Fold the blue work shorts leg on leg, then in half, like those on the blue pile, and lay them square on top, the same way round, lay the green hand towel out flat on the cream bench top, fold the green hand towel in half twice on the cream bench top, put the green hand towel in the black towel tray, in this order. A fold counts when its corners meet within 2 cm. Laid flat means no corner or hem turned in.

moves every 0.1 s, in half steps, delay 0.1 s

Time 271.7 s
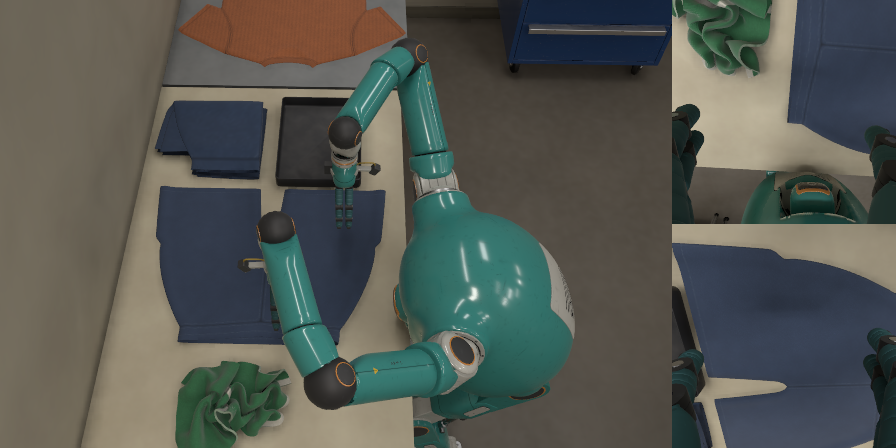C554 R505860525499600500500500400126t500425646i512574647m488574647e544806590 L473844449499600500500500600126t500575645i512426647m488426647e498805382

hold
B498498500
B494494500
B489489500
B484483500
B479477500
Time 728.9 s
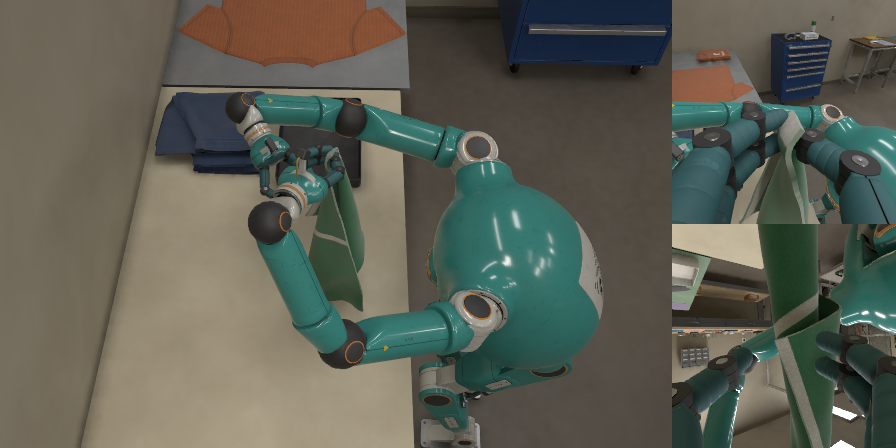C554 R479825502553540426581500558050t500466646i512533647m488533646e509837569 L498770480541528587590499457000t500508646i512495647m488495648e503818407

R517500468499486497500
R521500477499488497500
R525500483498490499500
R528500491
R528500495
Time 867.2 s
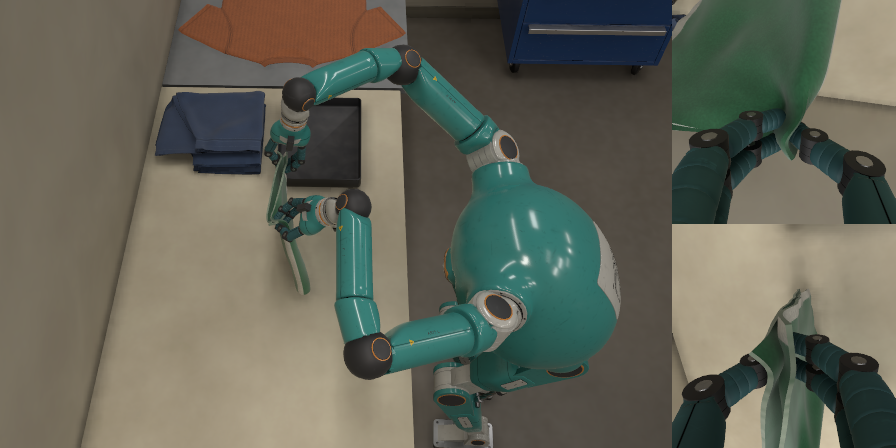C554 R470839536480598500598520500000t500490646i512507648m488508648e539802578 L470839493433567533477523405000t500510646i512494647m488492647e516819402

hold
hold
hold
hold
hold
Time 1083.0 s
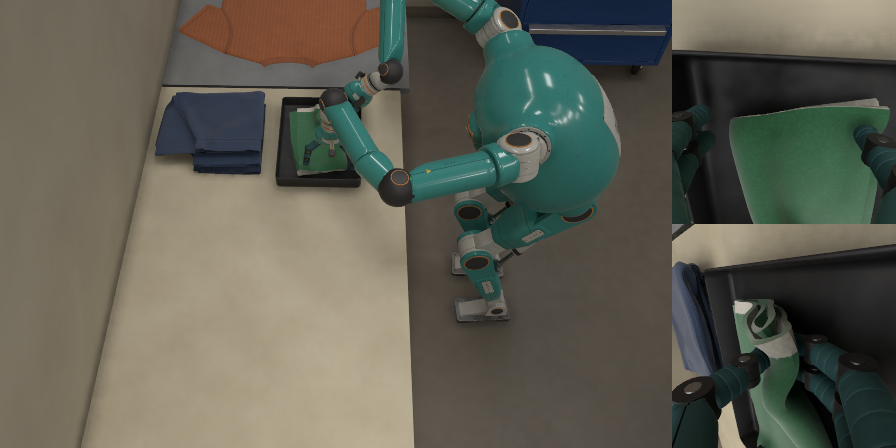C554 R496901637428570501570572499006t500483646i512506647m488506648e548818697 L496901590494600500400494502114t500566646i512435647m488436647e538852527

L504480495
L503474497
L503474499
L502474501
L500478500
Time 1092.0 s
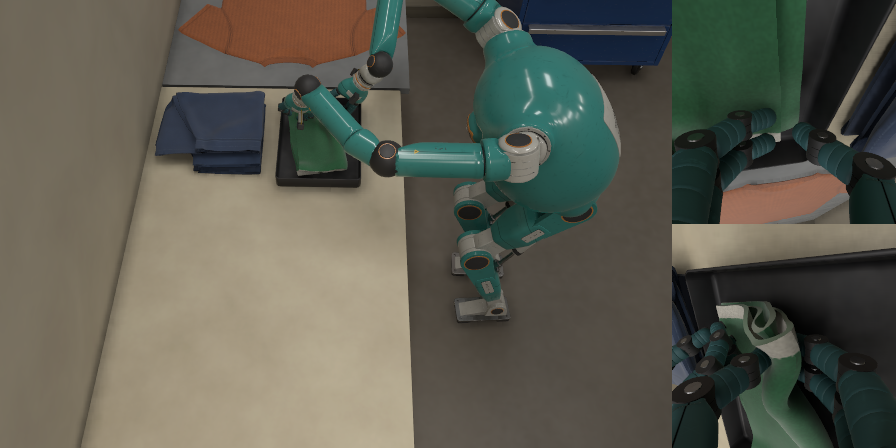C554 R496901638440580501580560499006t500483646i512507648m488507648e550815698 L469901636479587545402479495013t500516646i512486647m488486647e533861557

R498500499499500487500
R498498499499500487500
R498498499500500485500 L498500499
R497500501500500485500 L496500500
R497500501499500487500
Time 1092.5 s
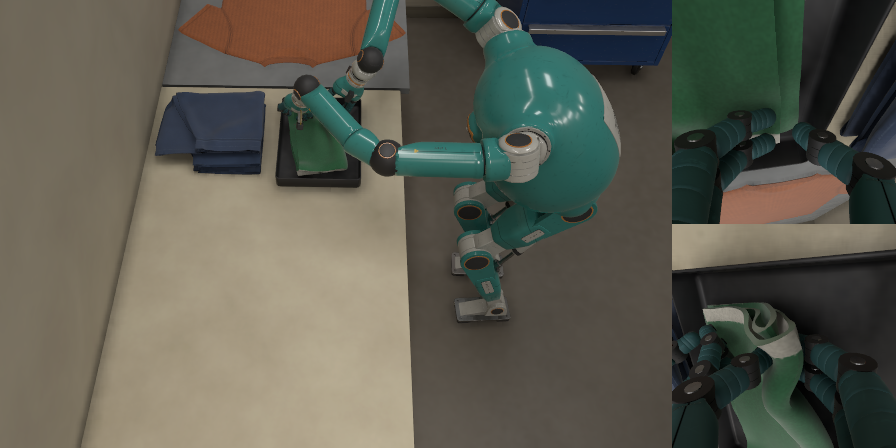C554 R496901638453588501588547498006t500484646i512507648m488507648e550815698 L469901636479587545402479495013t500516646i512486647m488486647e533861558

hold
Li500500499
Rm500489495
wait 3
R498498499t500511496 L500502500
R496496498t500503498i500499498m500499498 L500504500i500500501
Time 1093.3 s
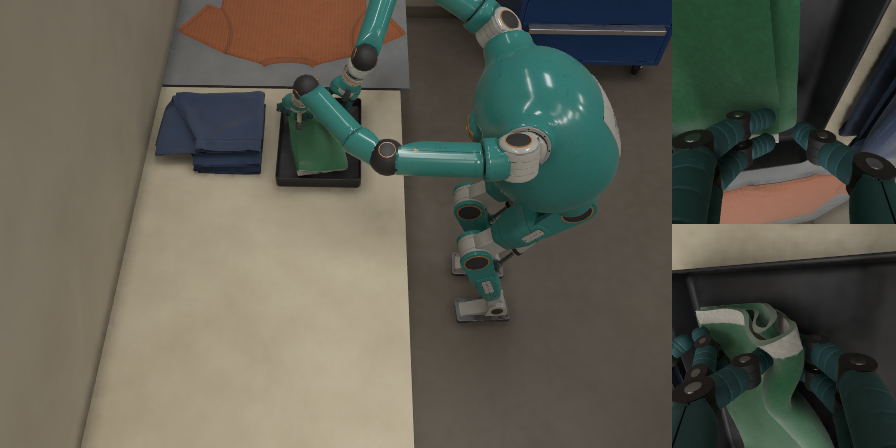C554 R495901638458591501591542498006t500484646i512507648m488507648e550816698 L468901637479587545402479495013t500516646i512485646m488486647e533861558

R498498499501500498500t500490500i500516499m500516499 L500506500
Rt500480500i500524499m500524499
R502500501500500496500t500479500i500524499m500523498 L500502500i500501500
R504500500t500485500i500519499m500519499 L500502500
R504500500500500496500t500494499i500510499m500510499
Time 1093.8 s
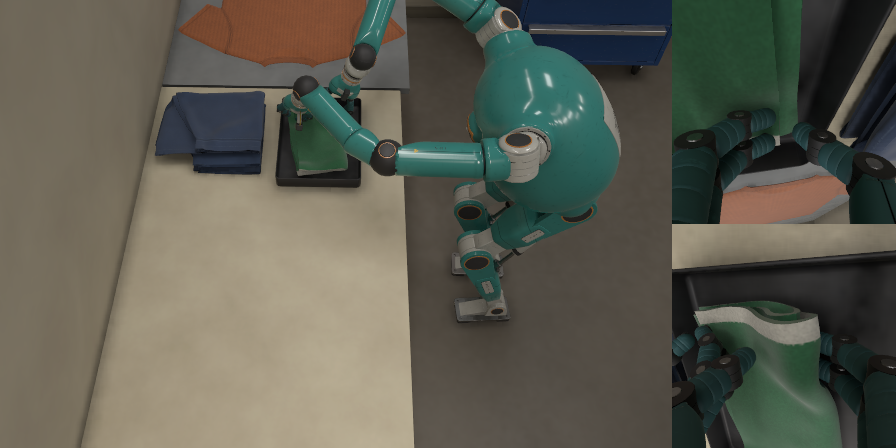C554 R495900637460592501592540498046t500466646i512529647m488529647e549816697 L468902637479587545402479495013t500516646i512486647m488486647e533861558

Rt500499500
R504500502500500496500
R506502501
R504502500500500496500
R504502500501500494500
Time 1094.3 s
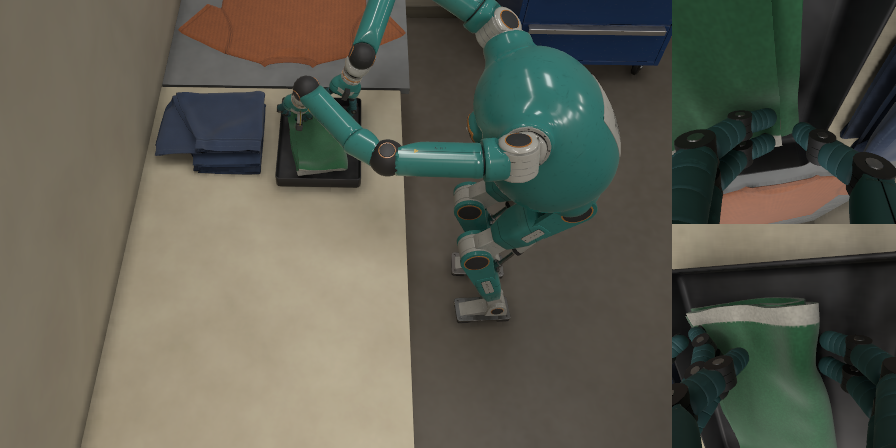C554 R497901638463593500593537498056t500463645i512536646m488536646e550816698 L468902637479587545402479495013t500516646i512486646m488486647e533861558

R504502500 Li500499500
R504502500500500496500
R504502500501500494500e500498496
R504502500501500494500e500498496 Li500499501
R505500498500500496500e501498498
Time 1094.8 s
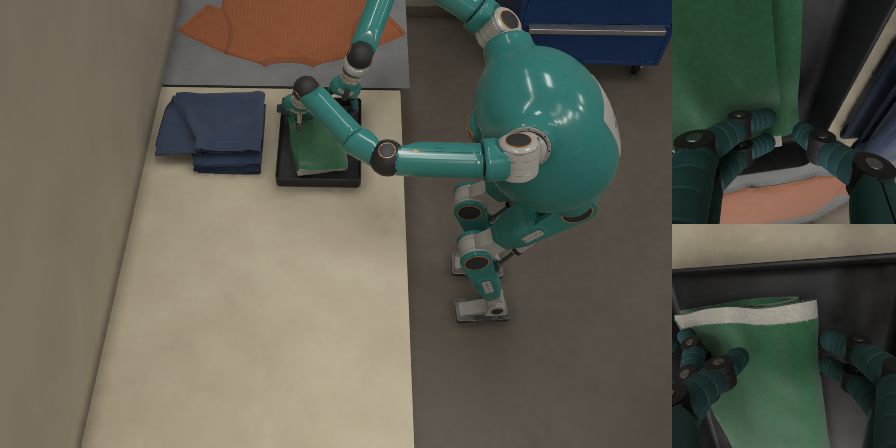C554 R498901637468595501595532499056t500463645i512536646m488536646e549816697 L468902637479587545402479495013t500516646i512486646m488486647e533861558

R504500500500500496500
R504500502499500493500
R502500501499500493500
R500498500501500494500
R498498499501500494500
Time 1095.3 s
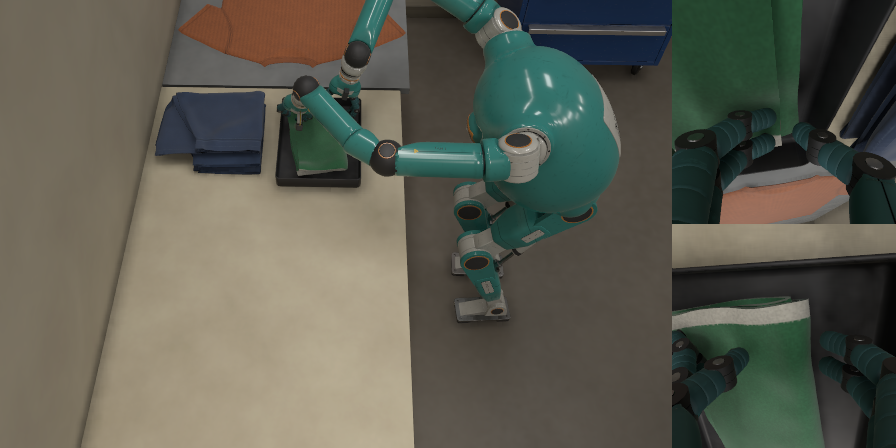C554 R499901638473596500596527498056t500463645i512536646m488536646e549817697 L468902636479587545402479495013t500516646i512486647m488486647e533861558

hold
hold
Li500499500
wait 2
L500498500
L500496500
L498496499
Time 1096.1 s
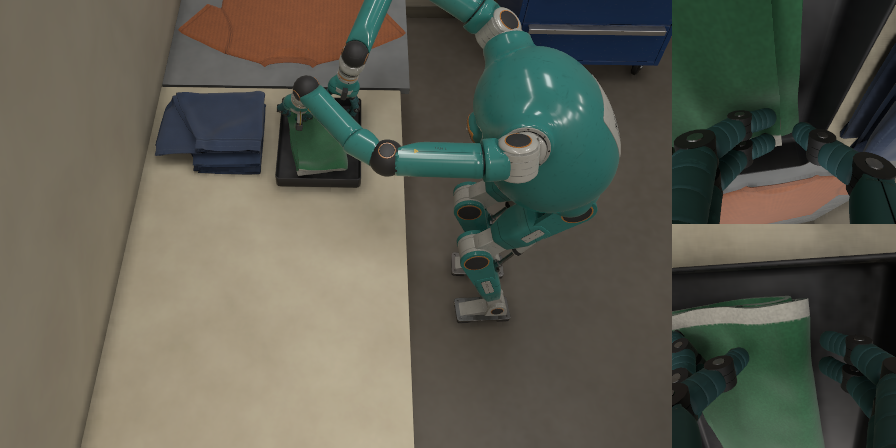C554 R499901637476597501597524499056t500463645i512536646m488536646e549817697 L468902636479587545402479495013t500516646i512486647m488486647e533861558

L498496499
L497498501
L496500500
L496500500
L496500500
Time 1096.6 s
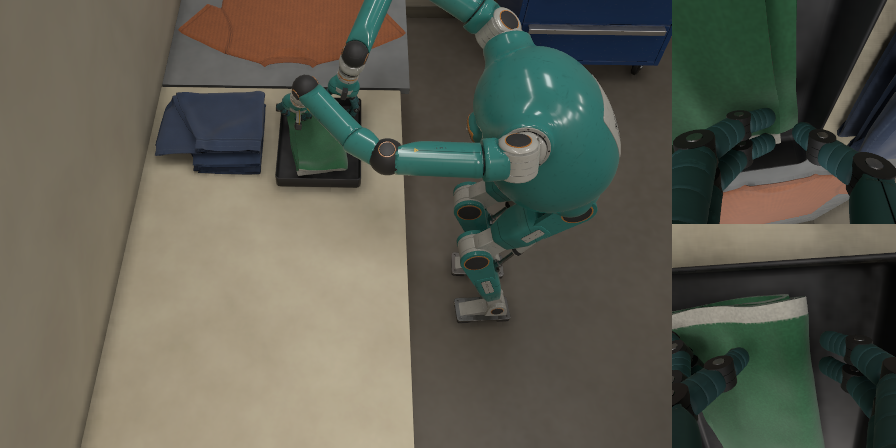C554 R499901637476597501597524499056t500463645i512536646m488536646e549817697 L468901636479587545402479495013t500516646i512485647m488486647e533861559

L496500500
L496500500
hold
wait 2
Li500501500
R502496501
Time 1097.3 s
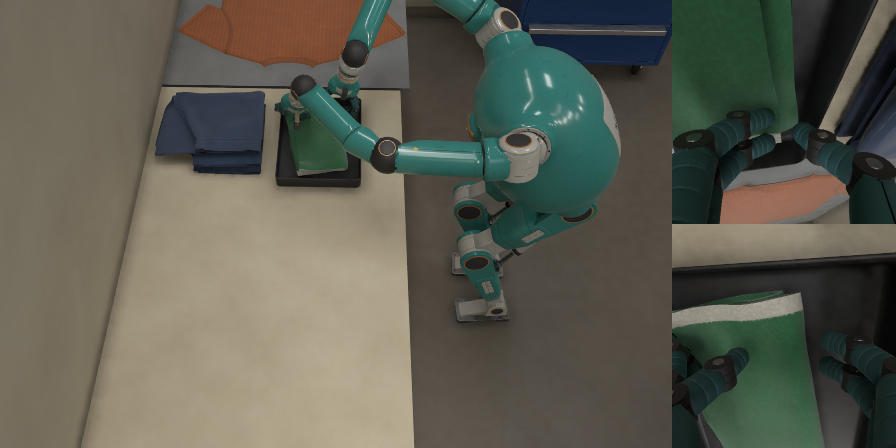C554 R499901637476597501597524499056t500463645i512536646m488536646e549817697 L467901636479587545402479495013t500516646i512485647m488486647e533860560

R505490504 L500498500
R507482508 L500494500
R510474511 L500492500
R510468518 L500492500
R506464527499500502500 L500492500
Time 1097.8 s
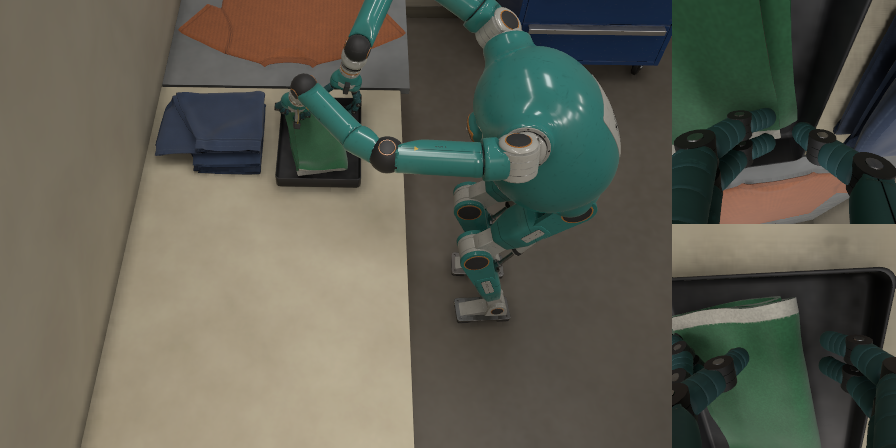C554 R501896640476597500597525499056t500463645i512536646m488536646e551815699 L467900636479587545402479495013t500516646i512485647m488486647e533860560

R501464536500502504500 L500494500
R497468540501500507500 L502496501
R492474542500500509500 L504496502
R487478544500500509500e525492531 L504496500
R481480542500500509500 L506498501
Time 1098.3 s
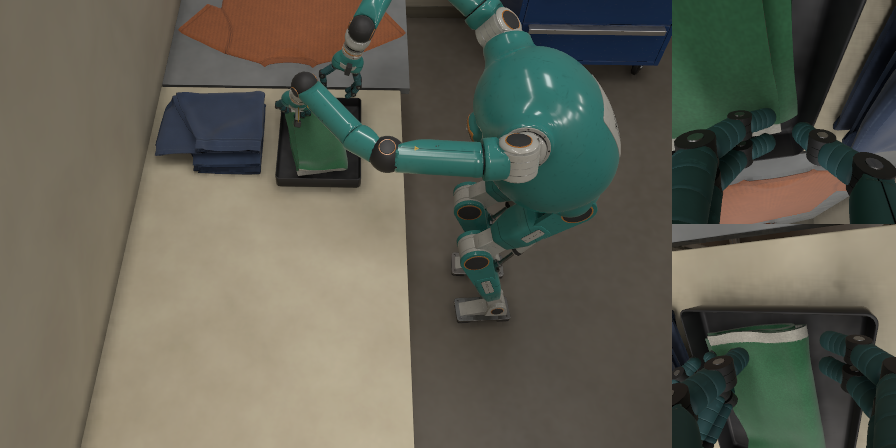C554 R500888650470595500595530498056t500463645i512536646m488536646e557813709 L467898637479587545402479495013t500516646i512486647m488486647e533859559

R472480538500500509500 L508500501
R464484532500500509500 L510502502
R458488525500500509500 L512502503
R457492518500500509500 L514500504e500498489
R461494513501500507500 L512500503e500494491
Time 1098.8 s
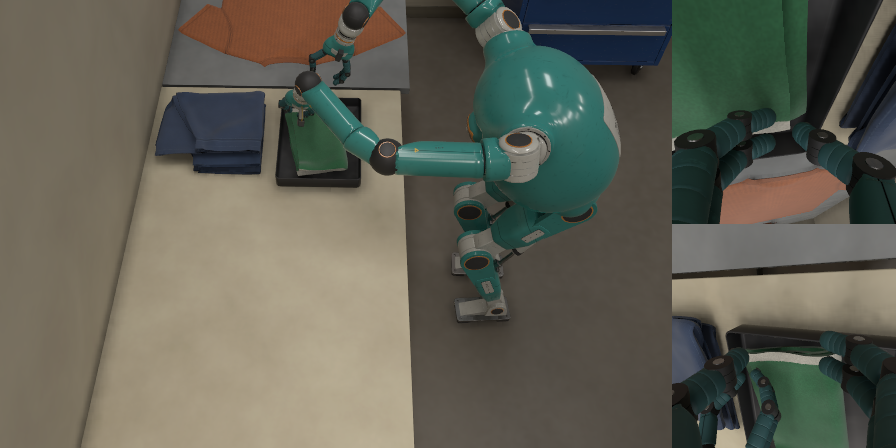C554 R491883659462592500592538498056t500463645i512536646m488536646e561813714 L470898637479587545402479495013t500516646i512486647m488486647e533860557

R469496510502500505500 L510500502
R475498506500500504500 L506500501
R486500502
R496500500 L502500501
hold
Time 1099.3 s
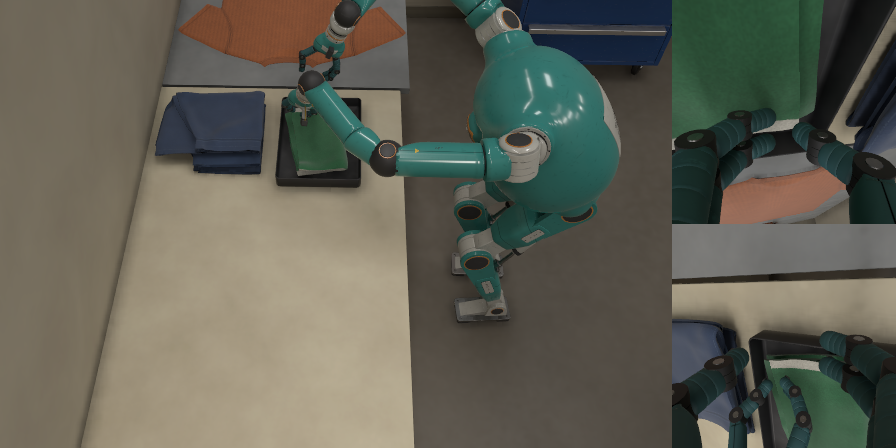C554 R484882661458591501591542498056t500463645i512536646m488536646e559814713 L472898638479587545402479495013t500516646i512486647m488486647e533859556

hold
hold
L498504499501498498500
L497508501
L499510502
L500510500
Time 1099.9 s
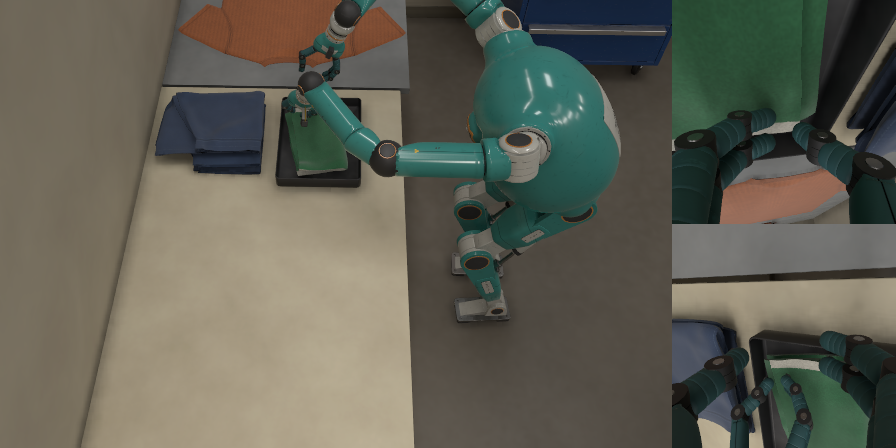C554 R484882661458591501591542498056t500463645i512536646m488536646e559814713 L472899638479587546402479494013t500516646i512486647m488486647e533859556

L500508500
L498506499
L496504498
L496502498
L496500498
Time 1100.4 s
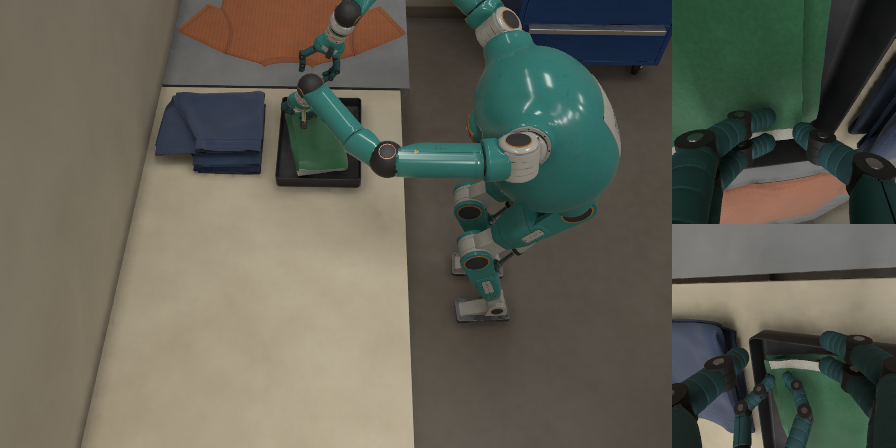C554 R484882661458591501591542498056t500463645i512536646m488536646e559814713 L471901638479587546402479494013t500516646i512486647m488486647e533860556

L495500498
L493500497
L492500499
L492500499
L494500499
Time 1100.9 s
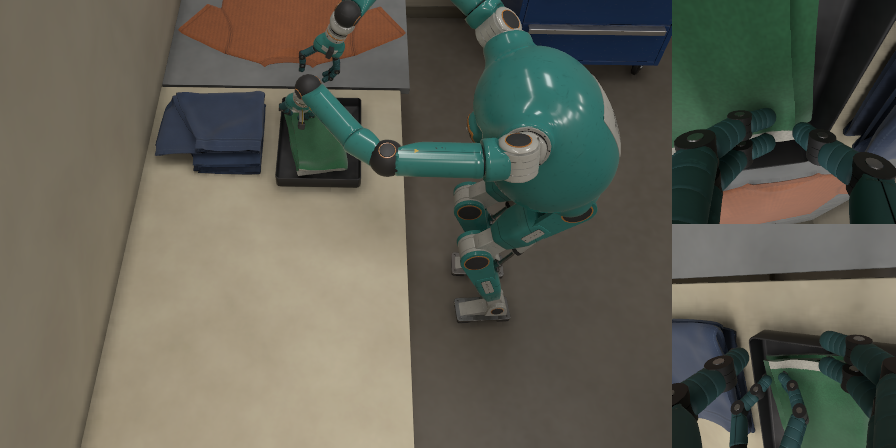C554 R484882661458591501591542498056t500463645i512536646m488536646e559814713 L470901637479587546402479494013t500516646i512486647m488486647e533860557

L495500498
L496500498
hold
hold
L497500501
L496500500499502502500i500500499
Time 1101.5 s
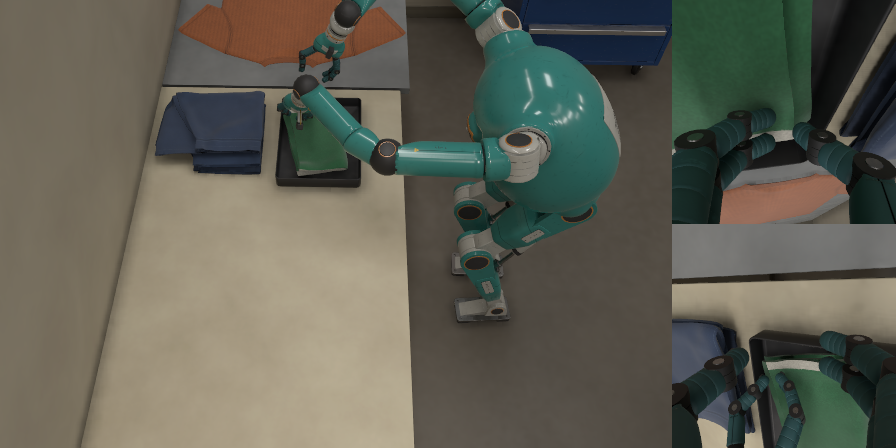C554 R484882661458591501591542498056t500463645i512536646m488536646e559814713 L469901637479587546402479494013t500516646i512486647m488486647e533860558

L496502498
L495502498
L495502498
L496500498
L495500498
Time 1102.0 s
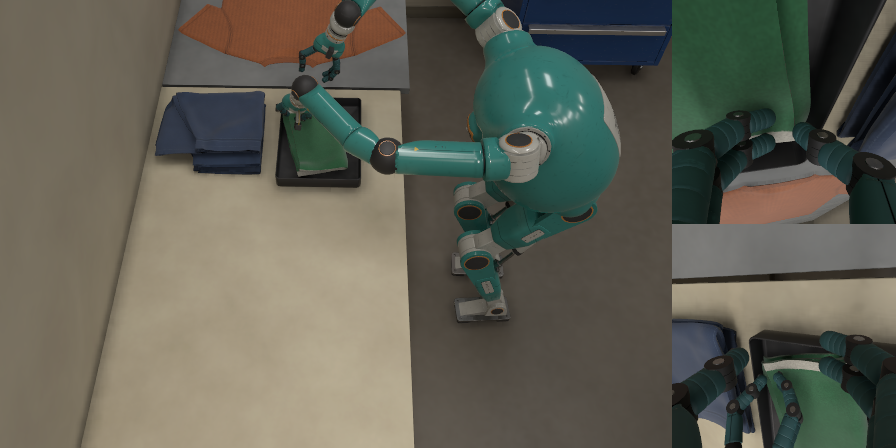C554 R484882661458591501591542498056t500463645i512536646m488536646e559814713 L467901636479587545402479495013t500516646i512485646m488486647e533860559

Li500500501
L496500498
Li500501501
hold
hold
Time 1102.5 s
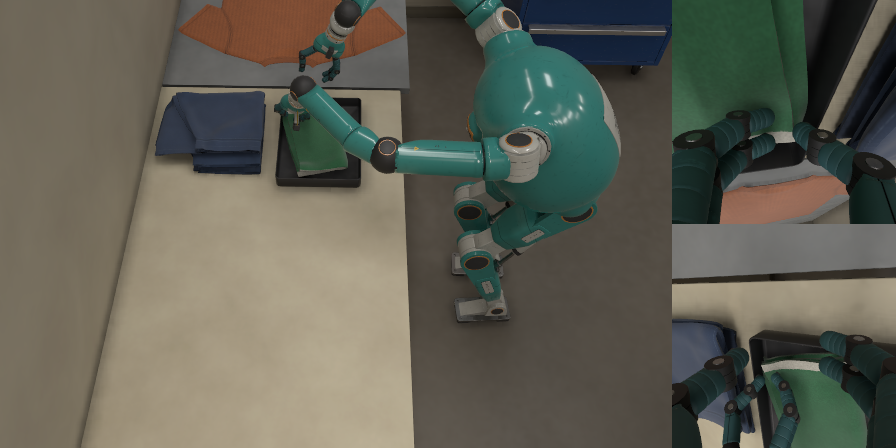C554 R484882661458591501591542498056t500463645i512536646m488536646e559814713 L466901636479587545402479495013t500516646i512485647m488486647e533860559

hold
L502500501i500501499
L504500502
L505502502i500501499
L505502502
L505500502
L505500502
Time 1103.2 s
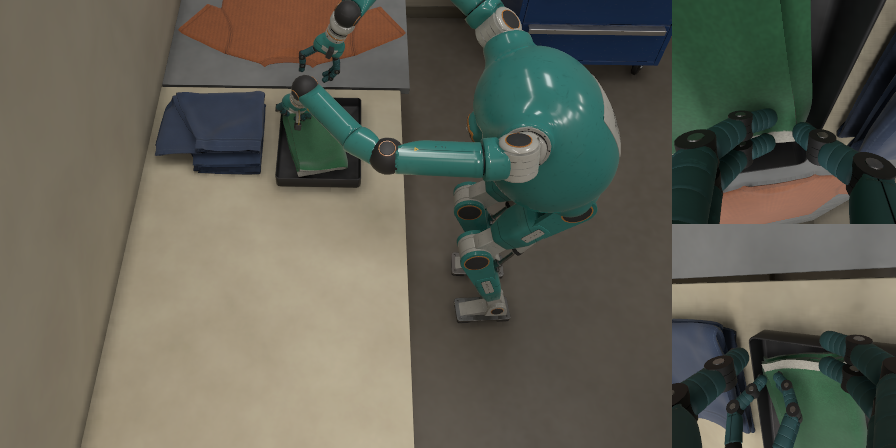C554 R484882661458591501591542498056t500463645i512536646m488536646e559814713 L468901636479587545402479495012t500516646i512487646m488486647e533860559

L504500502
L502498501i500499501
L502494501
L502488501
L501486503
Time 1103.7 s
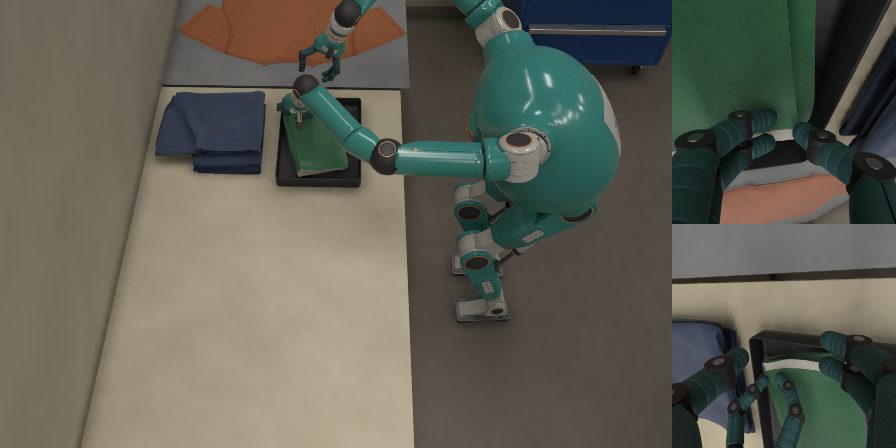C554 R484882661458591501591542498056t500463645i512536646m488536646e559814713 L468901637479587545402479495012t500516646i512486647m488486647e533860558

L498486504
L498488504
L499492502
hold
hold
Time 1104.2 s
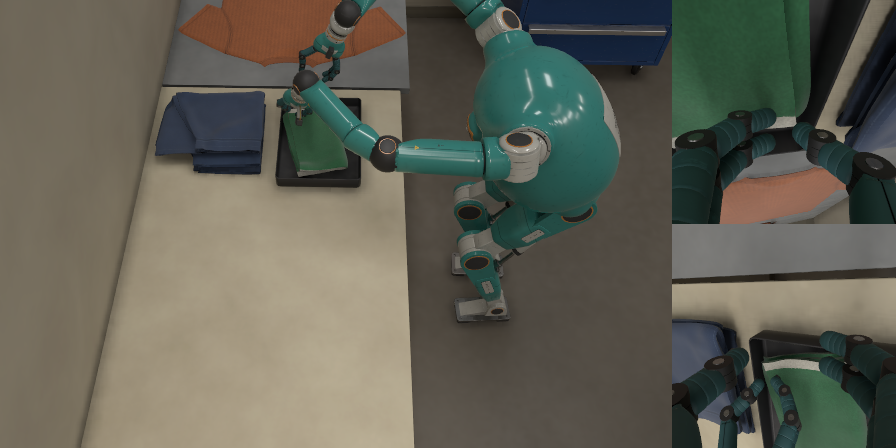C554 R484882661458591501591542498056t500463645i512536646m488536646e559814713 L468898637479587545402479495013t500516646i512486647m488486647e533858559

hold
L497496503498498504500t500508500i500492500m500492500
L492492507498498510500
L487488509495496515500
L482488510494494519500
L483490512495494522500
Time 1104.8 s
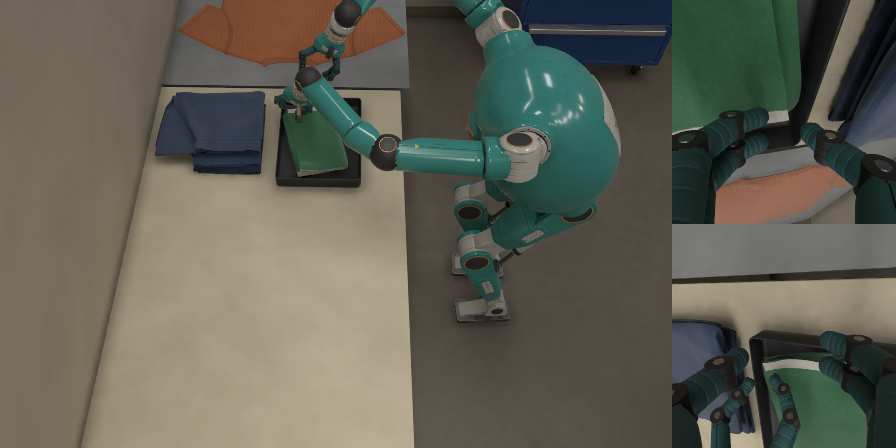C554 R484882661458591501591542498056t500463645i512536646m488536646e559814713 L466896639472586543404472494026t500523646i512479647m488479647e533857560

L483494512494494524500
L484500510493494521500
L490504508495496515500
L495508506499498508500
L497512501
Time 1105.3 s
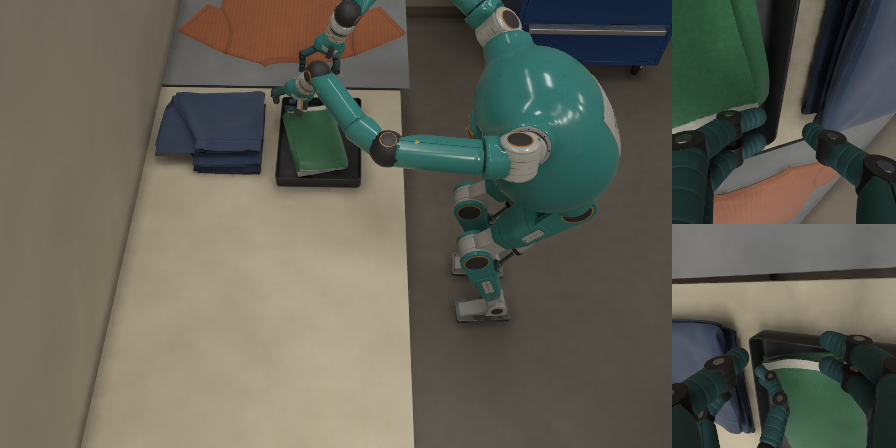C554 R484882661458591501591542498056t500463645i512536646m488536646e559814713 L462895641454581536412454492029t500523646i512478647m488478647e533856561

L499512502
L500510500
L500508500
L498508499
L498508499e500498500
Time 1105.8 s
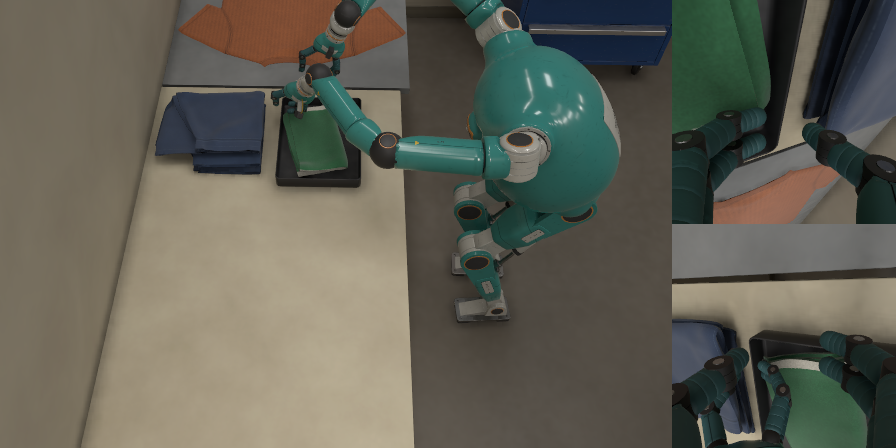C554 R484882661458591501591542498056t500463645i512536646m488536646e559814713 L462897642454581536412453491029t500523646i512478647m488478647e533858561

L500508500e498494499
L498504499e500500500
L498504499e500502500
hold
hold
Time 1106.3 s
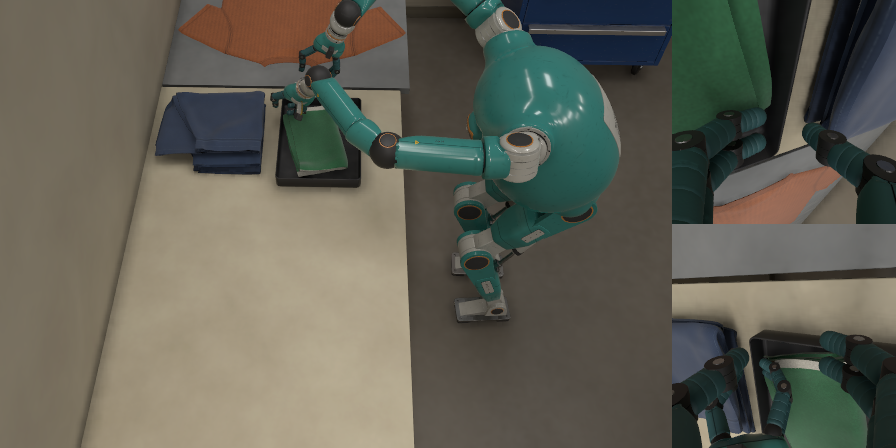C554 R484882661458591501591542498056t500463645i512536646m488536646e559814713 L461899642453581536412453491029t500523646i512478647m488478647e533857561

L500500500
hold
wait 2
L498502499
L496502498497498501500
L496502498
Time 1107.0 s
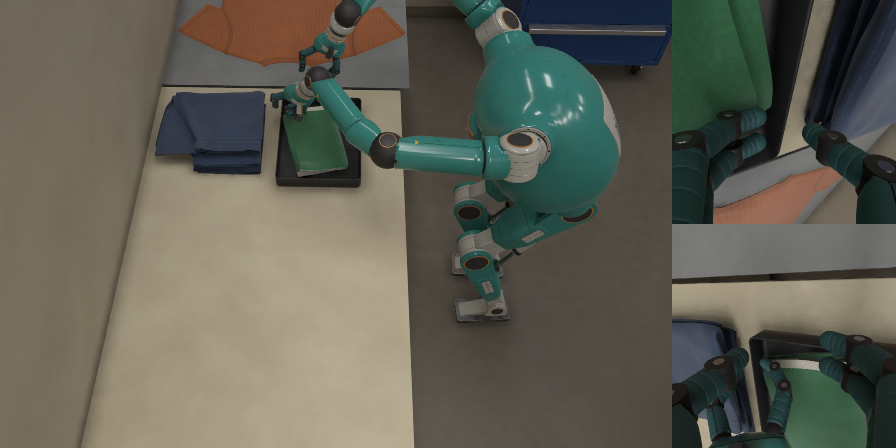C554 R484882661458591501591542498056t500463645i512536646m488536646e559814713 L461900641453581536412453491029t500523646i512478647m488478647e533857561

L496500498500500500500
L496502498
L495502498
Li500500499
L496500498
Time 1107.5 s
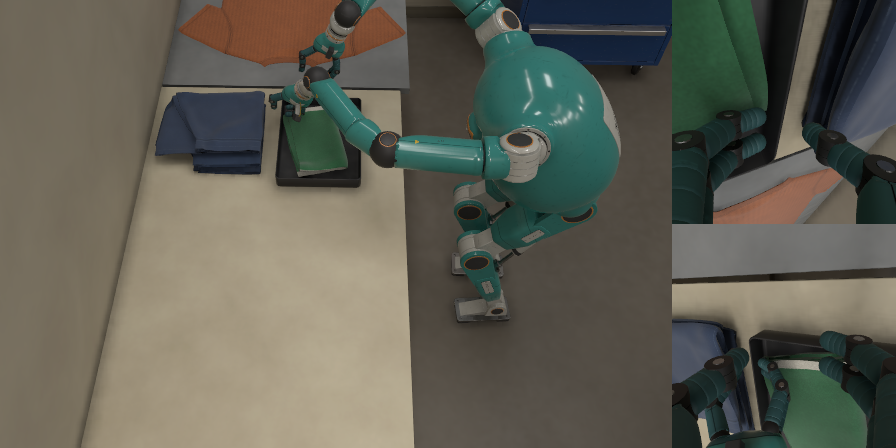C554 R484882661458591501591542498056t500463645i512536646m488536646e559814713 L460900641453581535412453491029t500523646i512478647m488478647e533858562

hold
hold
hold
L500496500
L500492500i500500501
L500488500
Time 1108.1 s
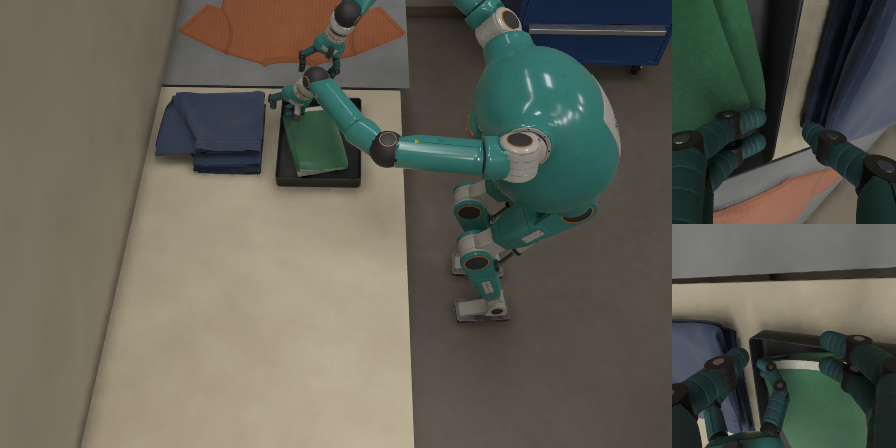C554 R484882661458591501591542498056t500463645i512536646m488536646e559814713 L459899641453581535412453491028t500523646i512478646m488478647e533857562

L500484500
L500482500
L500480500
L503478499
L506478496
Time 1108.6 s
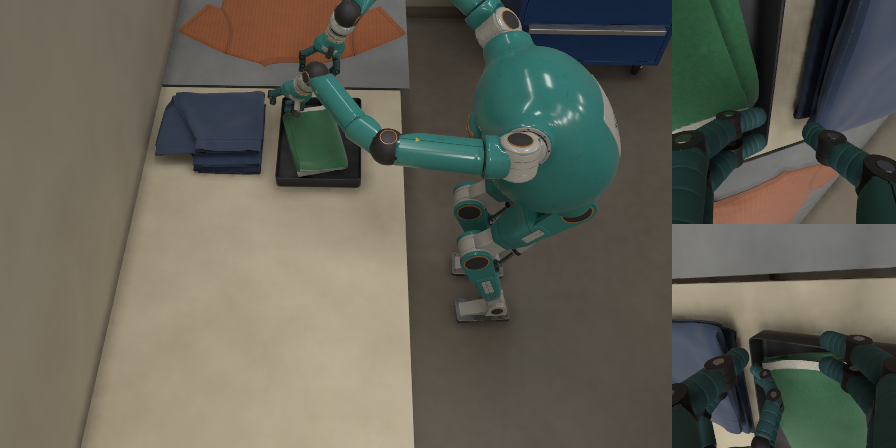C554 R484882661458591501591542498056t500463645i512536646m488536646e559814713 L460895641453581535412453491029t500523646i512478647m488478647e533855562

L509478495
L509480495
L508484497
L505488498
L503494499
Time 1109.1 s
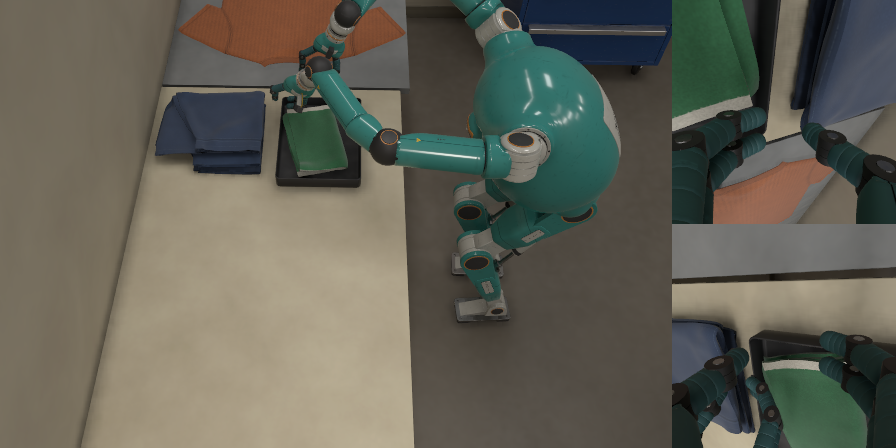C554 R484882661458591501591542498056t500463645i512536646m488536646e559814713 L462889640453581535412453491029t500523646i512478647m488478647e533853560

L501498498
hold
hold
R502494501t500496500i500504500m500504500 L505492494t500504500i500496500m500496500
R506486501t500487500i500513500m500513500 L512482488t500512500i500488500m500488500
R513476501t500479500i500521500m500521500 L518470480498500499500t500520500i500480500m500480500
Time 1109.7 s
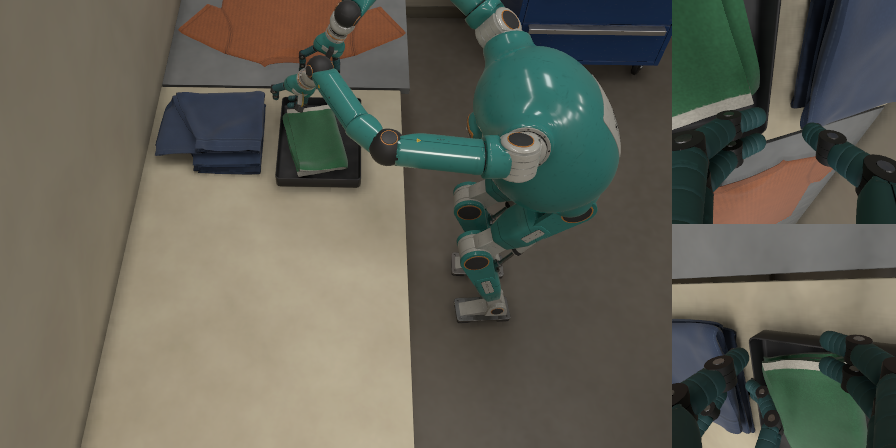C554 R484882661458591501591542498057t500463645i512537646m488537646e560814713 L462888639453581535412453491029t500524646i512477647m488477647e533852558

R517470501t500478500i500523500m500523500 L526462472496500498500t500525500i500474500m500474500
R521464503 L532454464495500498500t500527500i500472500m500472500
R525462503t500491500e515498516 L537450457495500496500t500521499i500476499m500476499
R528462502e512506521 L540452455495500496500t500515499m500485499
R529468504e512508521 L542456451494500495500
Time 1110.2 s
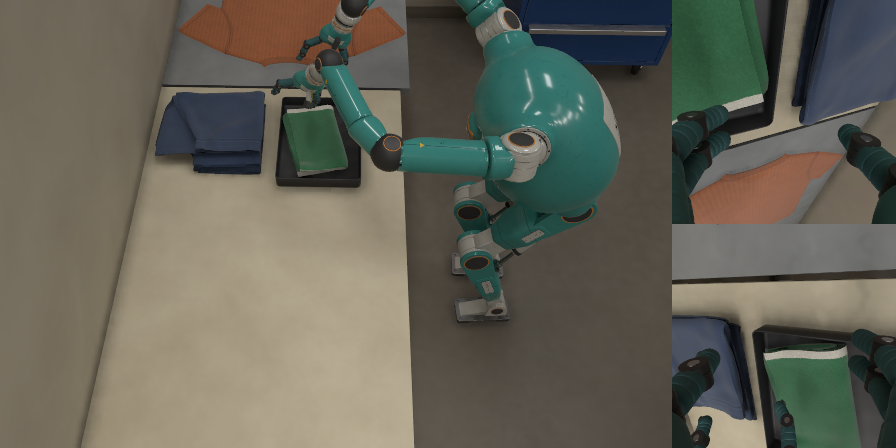C554 R489874662458591501591542498105t500439646i512561647m488561647e564812716 L469879632454582533412454492088t500553646i512448648m488448647e534846548

R531470505499500497500i500501500m500501500e516502518 L543462449494500495500
R533474504e515502516 L544468445491500496500t500502500
R534474502501500498500e512506517 L547468444491498496500t500501500
R536476503e513504515 L546470446491498496500
R535478505e515504516 L544472445492498494500
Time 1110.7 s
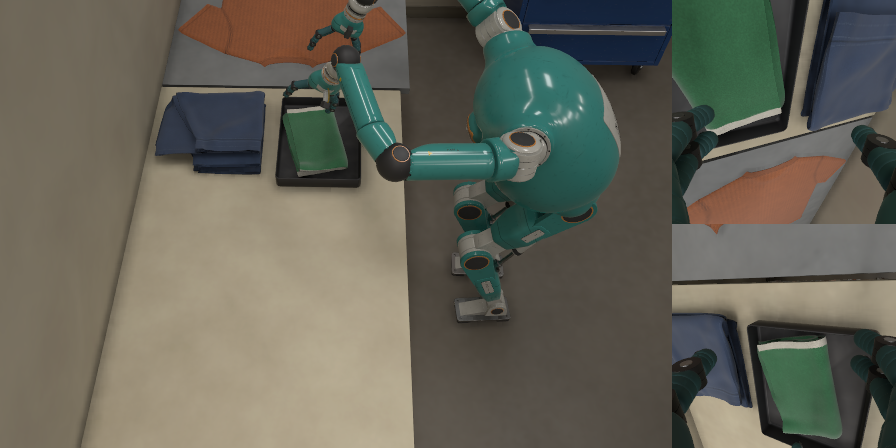C554 R499865663459591501591541498110t500436646i512563646m488563647e568814722 L483867616457586527410457495110t500564645i512437646m488438646e537839535

R535478505499500497500e512508517 L547474444492500494500
R537480506 L548474443491500496500
R540482505 L546476442491498496500
R540482503501500498500 L546480442492498494500
R540484505e509508513 L549484441492498494500e530484454
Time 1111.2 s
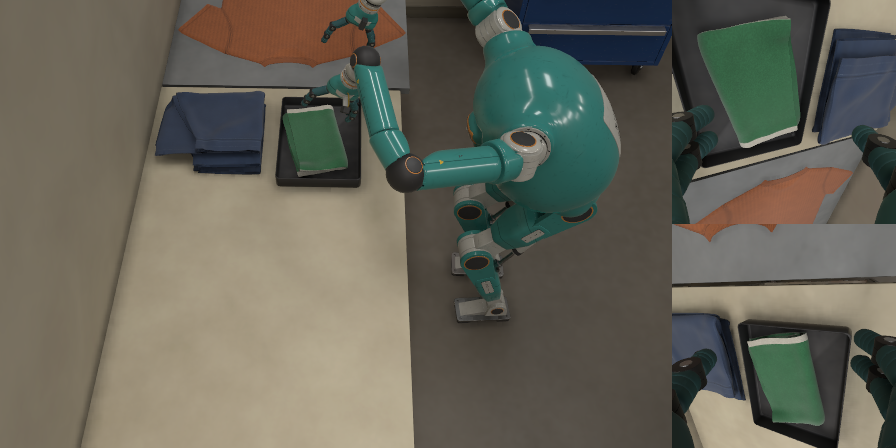C554 R508860664460592500592540498110t500436646i512563646m488563647e572815726 L495860602459589520409459497110t500564645i512437646m488438646e542834522

R540488505 L549486441491498496500e530482452
R540492505 L546488442493500497500
R535492505499500497500 L542492446493500497500
R531496503 L536496455494498495500
R523498502 L526498468
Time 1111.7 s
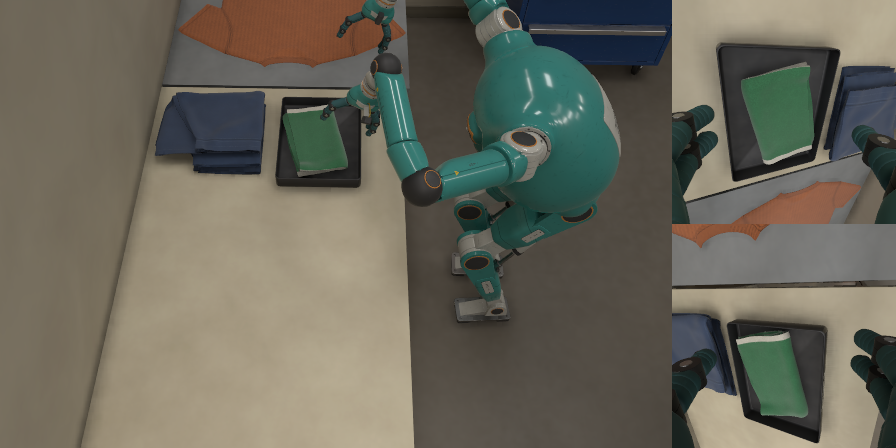C554 R520856665461592500592539498110t500436646i512563646m488563647e577816730 L509856584462592513408462499110t500564645i512437646m488438646e550830510

R514498502 L519500478496500498500
R508500501 L510500487
hold
hold
hold
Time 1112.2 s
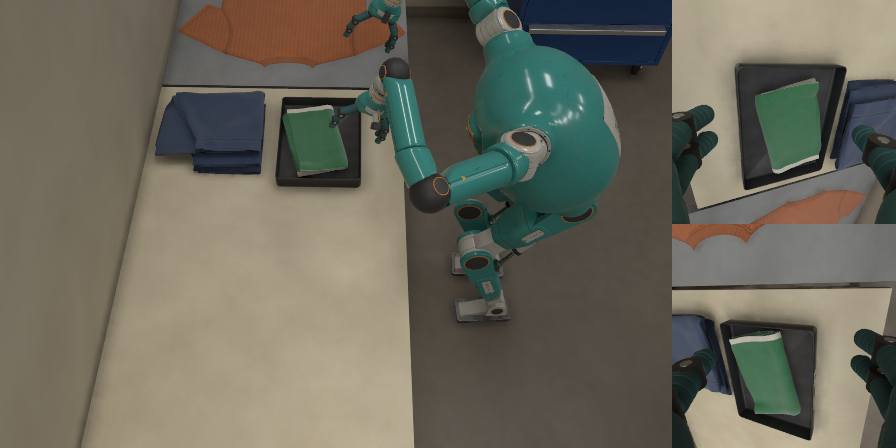C554 R524856666462592500592538498110t500436646i512563646m488563647e578816731 L514856578463592510407463499110t500564645i512437646m488438646e553830506

hold
hold
hold
hold
hold
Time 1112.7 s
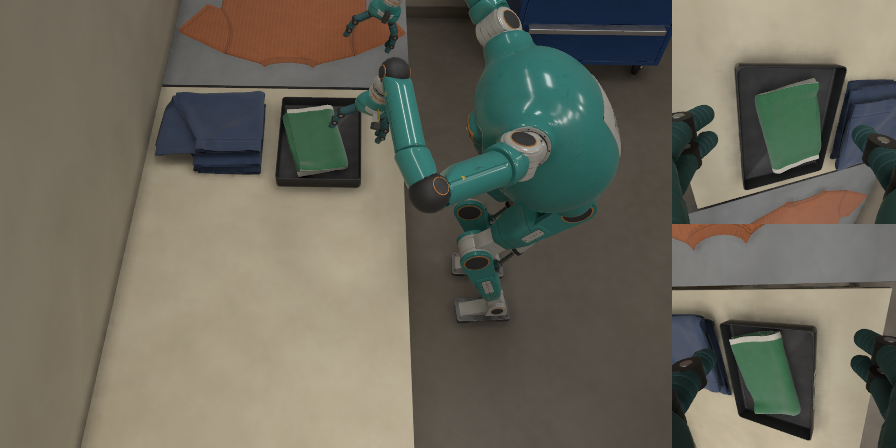C554 R524856666462592500592538498110t500436646i512563646m488563647e578816731 L514856578463593510407463499110t500564645i512437646m488438646e553830506

hold
hold
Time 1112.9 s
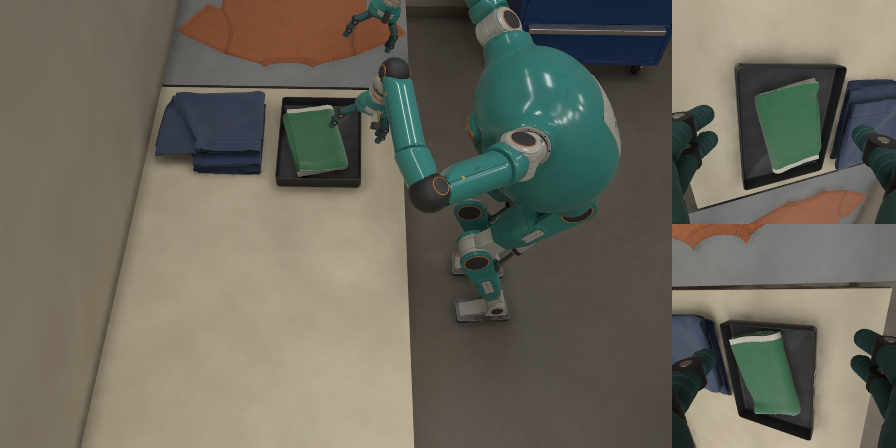C554 R524856666462592500592538498110t500436646i512563646m488563647e578816731 L514856578463593510407463499110t500564645i512437646m488438646e553830506

hold
hold
hold
hold
hold
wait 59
done
